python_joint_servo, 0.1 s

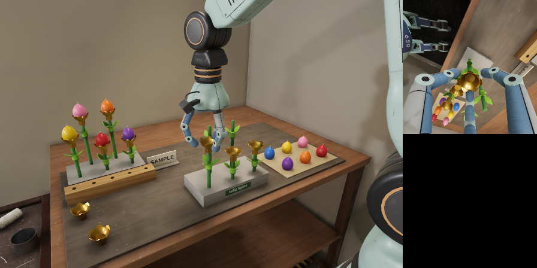R joints 6 -1 116 1 55 16, 365 -37 181, 0 0 -100, 92 -39 0, 47, tips 0 -32 146, 28 16 146, -27 16 146. Torso joints 239. Base. Camera 31 407 452, 57 -71 -41, -79 -62 -2
arm.servo_j([0.104, -0.017, 2.025, 0.022, 0.966, 0.287])
arm.gripper.move(0.047)
arm.move_thumb(0.000, -0.032, 0.146)
arm.move_index(0.028, 0.016, 0.146)
arm.move_middle(-0.027, 0.016, 0.146)
torso.move(0.239)
base.move(0.000, 0.000, 0.000)

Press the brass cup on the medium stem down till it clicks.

arm.gripper.move(0.053)
arm.move_thumb(0.000, -0.034, 0.146)
arm.move_index(0.030, 0.017, 0.146)
arm.move_middle(-0.030, 0.017, 0.146)
